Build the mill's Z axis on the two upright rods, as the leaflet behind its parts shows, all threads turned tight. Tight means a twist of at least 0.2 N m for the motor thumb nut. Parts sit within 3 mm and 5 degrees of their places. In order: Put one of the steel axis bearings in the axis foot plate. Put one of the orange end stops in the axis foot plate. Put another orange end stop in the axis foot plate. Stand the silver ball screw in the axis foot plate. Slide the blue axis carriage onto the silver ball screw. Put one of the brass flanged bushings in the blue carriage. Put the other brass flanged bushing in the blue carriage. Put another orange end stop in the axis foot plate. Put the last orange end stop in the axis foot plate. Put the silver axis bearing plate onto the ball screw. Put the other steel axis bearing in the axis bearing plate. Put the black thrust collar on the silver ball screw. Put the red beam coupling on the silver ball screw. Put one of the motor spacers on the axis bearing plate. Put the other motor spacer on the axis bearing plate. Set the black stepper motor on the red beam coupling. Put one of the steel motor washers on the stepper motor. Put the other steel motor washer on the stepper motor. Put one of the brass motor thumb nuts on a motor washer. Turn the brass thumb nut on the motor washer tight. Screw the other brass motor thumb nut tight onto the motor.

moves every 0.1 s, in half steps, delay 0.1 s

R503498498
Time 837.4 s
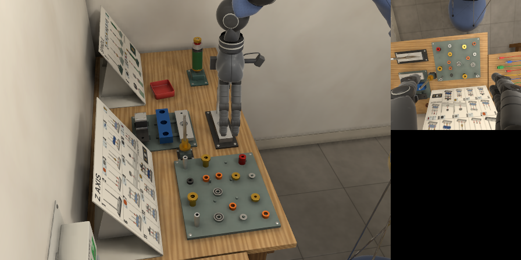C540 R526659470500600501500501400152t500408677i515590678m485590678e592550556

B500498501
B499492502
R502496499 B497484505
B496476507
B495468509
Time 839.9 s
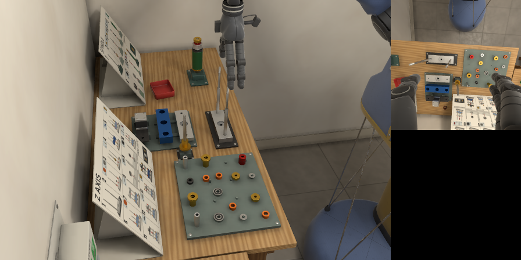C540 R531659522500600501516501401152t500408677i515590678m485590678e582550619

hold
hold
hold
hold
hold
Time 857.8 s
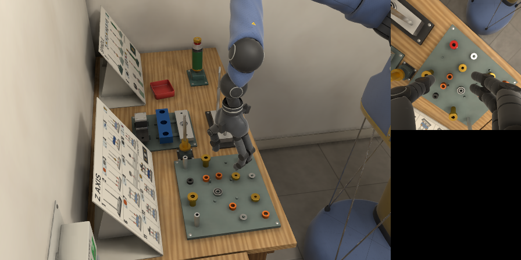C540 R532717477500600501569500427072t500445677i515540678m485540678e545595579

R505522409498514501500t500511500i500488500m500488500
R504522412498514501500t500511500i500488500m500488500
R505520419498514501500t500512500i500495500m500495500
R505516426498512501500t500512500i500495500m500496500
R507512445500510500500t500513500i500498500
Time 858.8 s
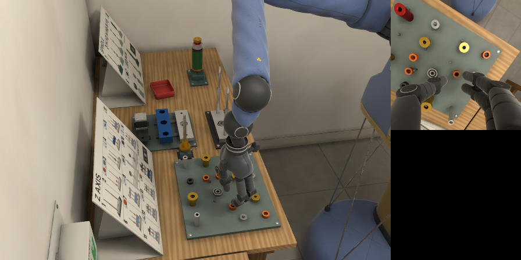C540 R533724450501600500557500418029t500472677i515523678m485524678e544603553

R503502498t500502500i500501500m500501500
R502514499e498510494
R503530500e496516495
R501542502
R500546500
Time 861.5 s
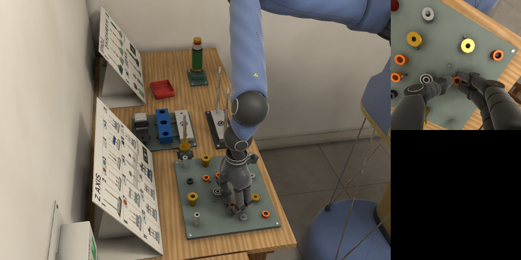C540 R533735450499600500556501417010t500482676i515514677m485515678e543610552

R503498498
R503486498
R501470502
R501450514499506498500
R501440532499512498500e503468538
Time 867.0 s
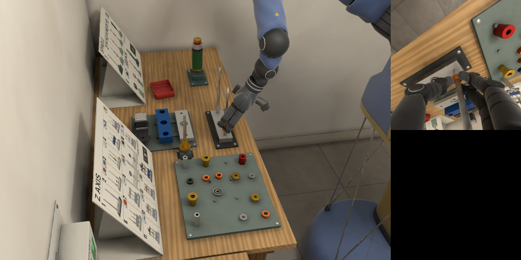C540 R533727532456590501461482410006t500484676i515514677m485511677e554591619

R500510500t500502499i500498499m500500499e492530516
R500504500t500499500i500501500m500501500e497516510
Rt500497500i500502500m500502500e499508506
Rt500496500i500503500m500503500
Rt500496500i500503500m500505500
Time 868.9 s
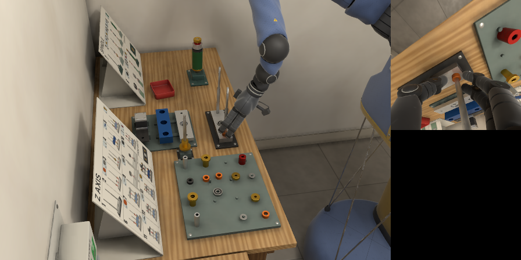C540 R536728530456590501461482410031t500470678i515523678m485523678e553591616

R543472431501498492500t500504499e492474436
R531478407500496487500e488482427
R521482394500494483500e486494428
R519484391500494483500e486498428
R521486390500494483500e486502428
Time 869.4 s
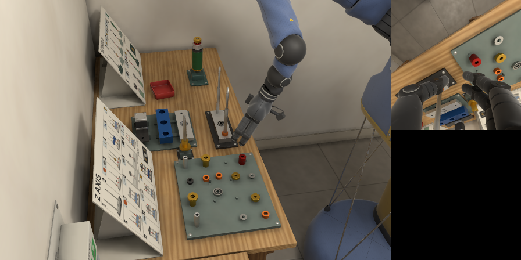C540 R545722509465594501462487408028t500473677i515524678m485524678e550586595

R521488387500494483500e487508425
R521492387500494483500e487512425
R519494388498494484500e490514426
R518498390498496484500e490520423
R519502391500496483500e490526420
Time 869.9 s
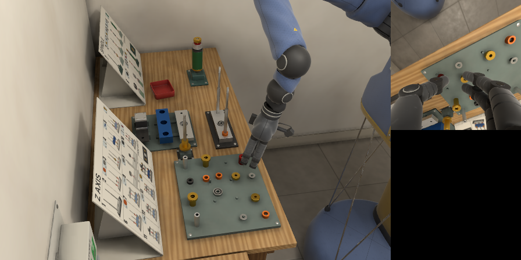C540 R551721480480598500465492407028t500473677i515524678m485524678e548588572

R519506388500494483500e492532416
R519506388500494483500e495532416
R520508393500494483500e498532417
R517508402499496486500e501528424
R514506428498496491500e501526444
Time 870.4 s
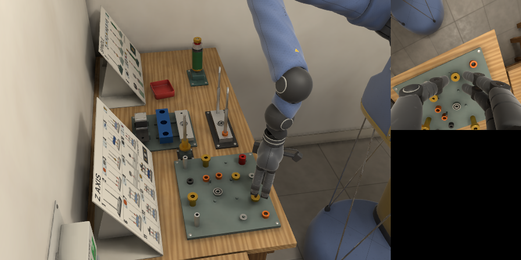C540 R556723451496600500469499405028t500473677i515524678m485524678e548595549

R509502456499498496500e499522466
R506500481e499512486
R502498493499500498500e499506496
hold
hold
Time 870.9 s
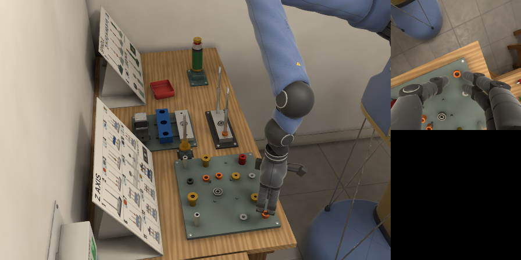C540 R558724443500600500470500405028t500473677i515524678m485524678e549597544

R502514499
R502532499
R503544500
R503546500
R503536500
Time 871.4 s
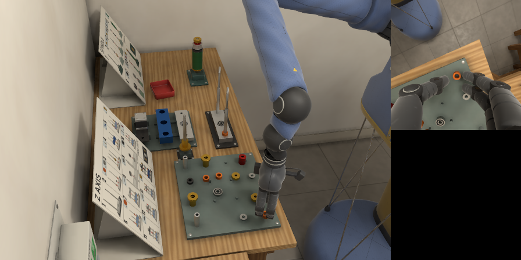C540 R558731443501600500470500405028t500473677i515524678m485524678e547603543

R503522500e496514495
R504510499
R503502498
hold
Rt500505500i500496500m500495500
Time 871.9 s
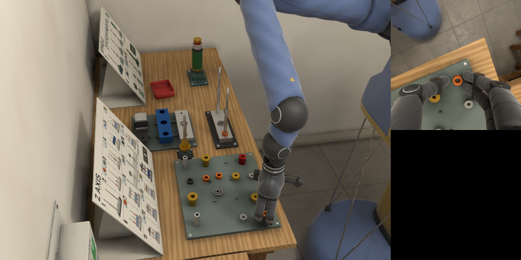C540 R558735443500600500470500405028t500474677i515524678m485524678e546604542

hold
R502500499t500506500i500496500
Rt500506500i500496500m500495500
Rt500506500i500496500m500495500
Rt500506500i500496500m500495500
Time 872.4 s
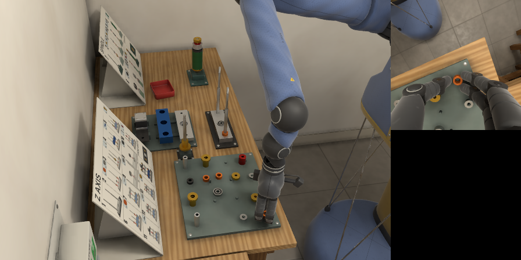C540 R558735443500600500470500405015t500481677i515519678m485517678e546604542

Rt500506500i500496500m500495500
Rt500501499i500499500m500499500
Rt500505498i500498499m500497499
Rt500508496i500495498m500494497
Rt500511496i500493498m500492497
Ri500494498m500493497
Ri500494498
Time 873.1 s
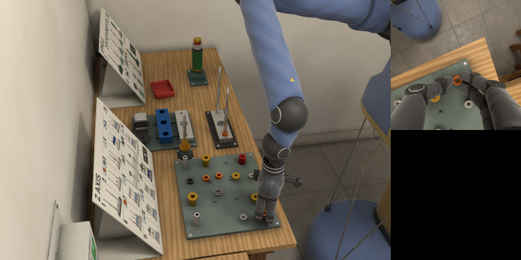C540 R558735443500600500470500405009t500484676i515516678m485515678e546604542

hold
hold
R502486499
R501470502
R499458518500494500500
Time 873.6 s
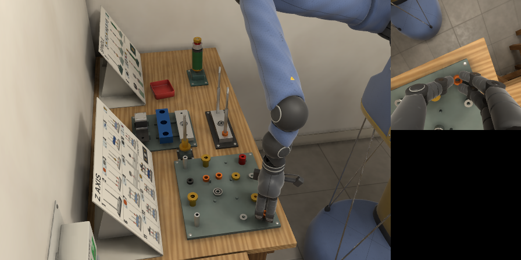C540 R558733443500600500470500405009t500484676i515516678m485515678e547603543

R497452540500486500500
R493448568500478500500e503454568
R492448586500472500500e504450586
R490448597500468500500e507452597
R491450599500466500500e510456600
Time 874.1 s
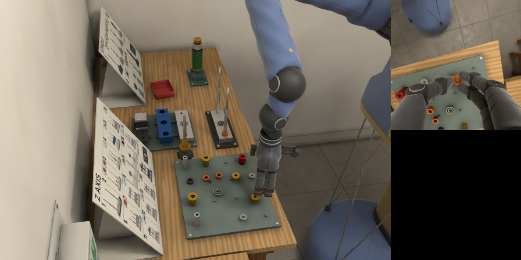C540 R555720462500600499490499400009t500484676i515516678m485515678e548591562

R490450597502468499500e513458598
R489450596502468499500e519458596
R489452596503468500500
R490450597503468500500
R490448597502468499500e531466602
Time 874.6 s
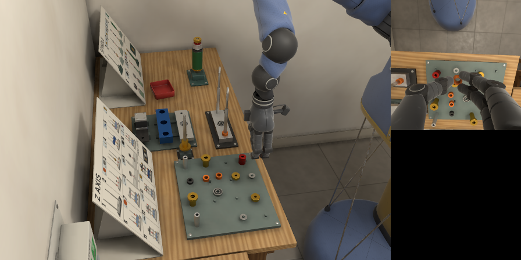C540 R552707488499600500520500402009t500484676i515516678m485515678e553579589

R490450597502468499500e535466601
R490450597502468499500e538470599
R489450596501468502500i500493497e542474596
R489450596501468502500e546476595
R487452597502468499500e549480593
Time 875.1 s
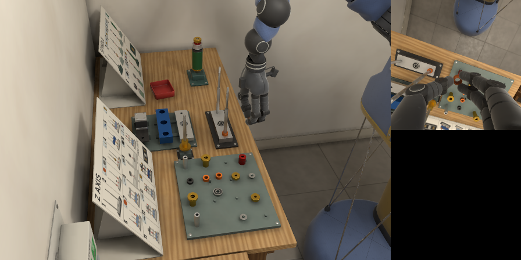C540 R548694514499600499548500412009t500484676i515516678m485515678e564571617

R482452596502468499500e550484587
R473452595503468500500e549488583
R465454591503468500500e546492575
R457458589503468500500e544494567
R450462587501466502500e540496557
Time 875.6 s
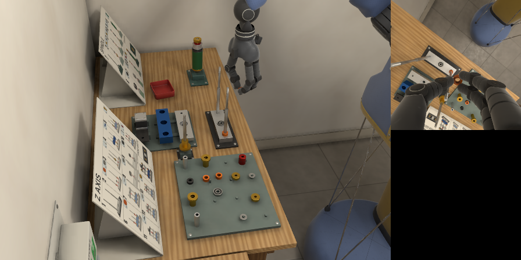C540 R540683539500600499572499431009t500484676i515516677m485515678e577568639

R444464586501468502500e537496550
R441466579503470500500
R442470570503472500500
R455478551501480502500
R473486530501488502500
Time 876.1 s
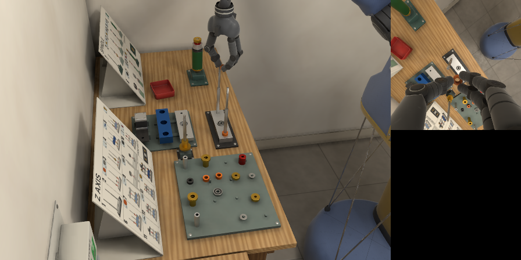C540 R525675559501600499587499451009t500484676i515516677m485515678e585568649

R490492513503494500500
R498494501
R500496497501500502500
hold
R503498500501500502500
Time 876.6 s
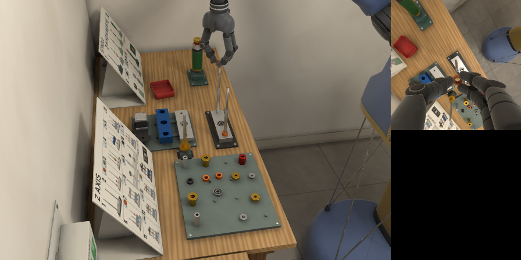C540 R523674561500600500589500454009t500484676i515516677m485515678e585567650

R506502505504500502500
R510506510507500502500
R510512510507500502500e499500498
R507518510e497504500
R505524506503500500500
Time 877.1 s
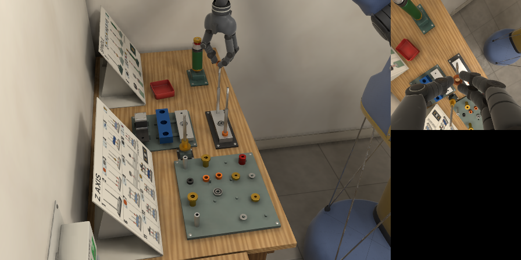C540 R525677563499600504589503454009t500484676i515516677m485515678e585567649

R503530500
R502548499497500500500
R503568500
R504578502494500499500e479548518
R502576499494500499500e480546517
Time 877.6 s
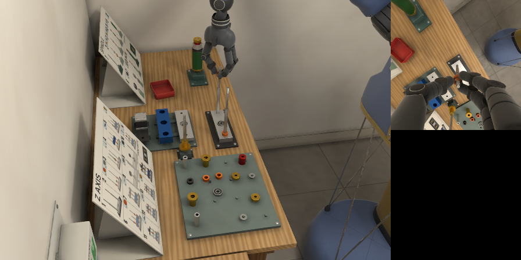C540 R525693564500600502589501454009t500484676i515516677m485515678e581575651

R502560499e482538513
R503542500497500500500
R504528499496500501500
R504524499491500502500e500548537
R504524502480500503500t500504499i500495499m500495499e516584578
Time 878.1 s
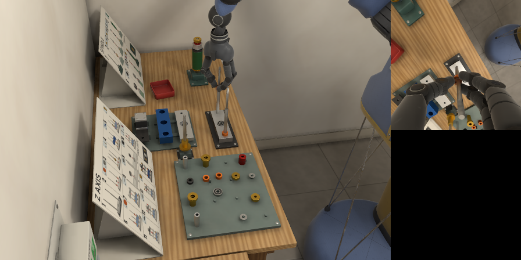C540 R525704564500600498589499454001t500489675i515513676m485512676e578583655

R502518506467500502500t500500501i500500501m500500501e538608609
R503510508461500504500t500501500i500501501m500501501e555616618
R504506505461502504500t500503499i500500501m500499500
R504506502462502503500t500504498i500498499m500497499
R503508500465500503500t500505498i500497499
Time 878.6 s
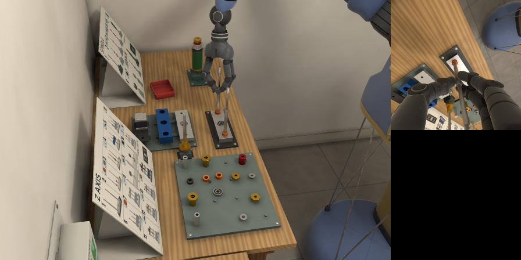C540 R525708565498594467589487456000t500489675i515511677m485510677e590608680

R503522500477500502500t500505498i500497499m500497499
R503538500488500501500t500506498i500497499m500497499
R503558498i500496499
R503572498e492532503
R504572499m500497499e490524497
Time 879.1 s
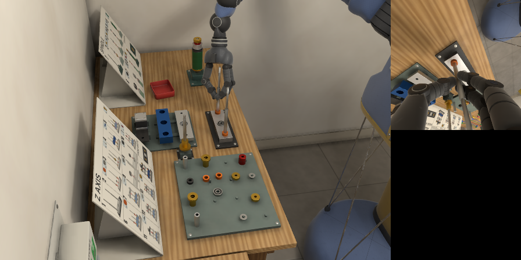C540 R524719565497590457589483458000t500490674i515511676m485509676e594618686

R504564499
R504546499
R503528500t500504499i500497499
R503512500t500501500i500499500m500499500
Rt500499500i500501500m500501500
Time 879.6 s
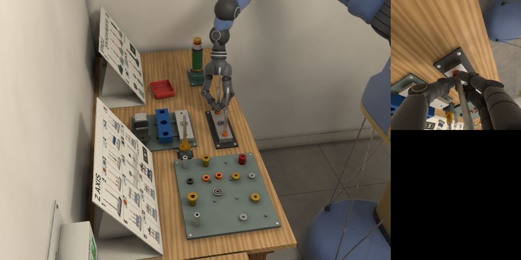C540 R524728565497590456589482458000t500490675i515512676m485509677e592621686

Rt500498500i500502501m500502500
Rt500497500i500503501m500503500
Rt500496500i500504501m500504500
Rt500489501i500510502m500512501
Rt500489501i500510501m500513500
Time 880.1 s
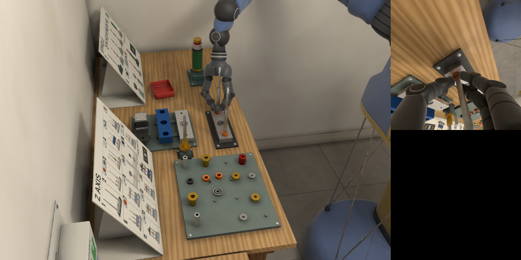C540 R524730565497590456589482458010t500484675i515518677m485516677e592622686

Rt500491501i500509501m500511500
Rt500494501i500502500m500504500
Rt500495501i500499500m500500501
Rm500498501
Rt500497501
Rm500499500
hold
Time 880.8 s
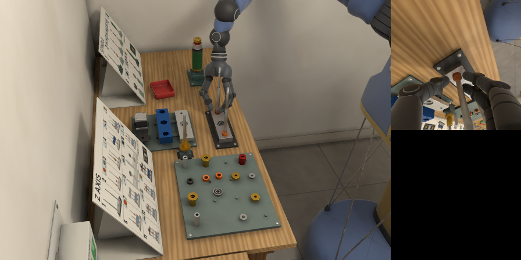C540 R524730565497590457589483458027t500474676i515524678m485524678e592621686

R503498500
R510492510
R517482522t500499501
R526464535t500502500
R533446538t500501500i500501501m500501500
R533422521504500499500e536476518
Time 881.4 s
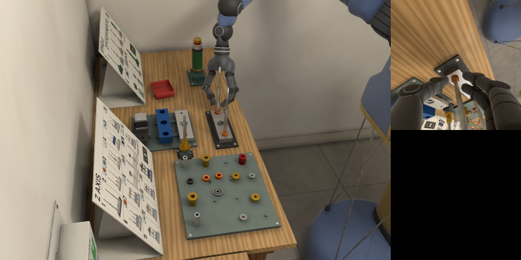C540 R529723572497590456589483458027t500474677i515524678m485524678e601622692

R529400499510498497500i500501500
R527386483513498498500
R524386479513500498500
R526384481513500498500e493436478
R526382481513498498500e491428472
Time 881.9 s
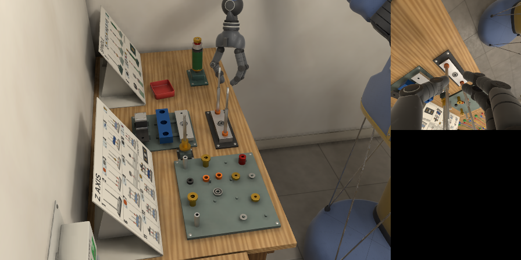C540 R536696570497594465589487456028t500474677i515525678m485524678e602609690

R523382478513498498500e489426466
R515390469513498498500e481422454
R488422447516500498500
R460458423518500497500
R438496409515500496500
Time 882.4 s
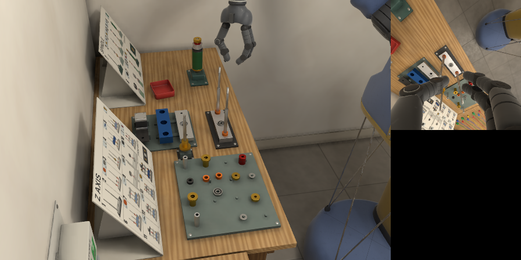C540 R535673560498597477589491455028t500474677i515525678m485524678e593588673

R429520411513500498500e412460388
R428530414513500500500e417472388
R430528415511500502500e420482385
R430528415511500502500e426488383
R428530414511500502500e431492380
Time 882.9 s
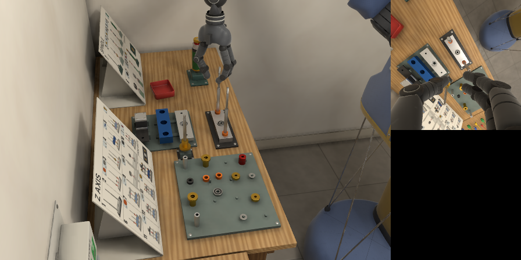C540 R516680538500599489589495454028t500474677i515525678m485524678e571579641

R427530412511500502500e434498374
R428532414511500502500e439504374
R430534415511500502500e443512370
R434542422510500503500e451520377
R456568448507500502500
